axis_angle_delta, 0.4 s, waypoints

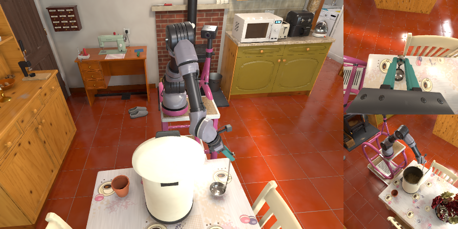R 725 122 1058, 0 63 -78, 100 0 0, 20. Camera 1368 -193 1793, -80 5 -59, 8 100 -2

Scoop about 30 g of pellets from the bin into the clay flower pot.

position: 0.0 -0.2 -1.0; rotation: -0.90 0.40 0.17 0.4; gripper: 1.9
